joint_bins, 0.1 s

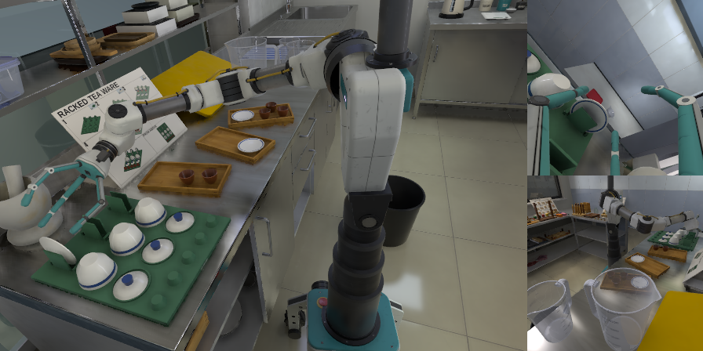R joints 72 27 -71 76 128 -35 4, 742 138 1000, 24 94 -23, 91 -13 40, 114, tips 0 -64 199, 55 32 199, -55 32 200. Torso joints 338. Base. Camera 147 618 1475, 13 -80 -59, -99 -10 -9

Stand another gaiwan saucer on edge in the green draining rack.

132 137 125 137 126 119 132 161 128 126 128 131 130 128 126 129 128 128 128 128 128
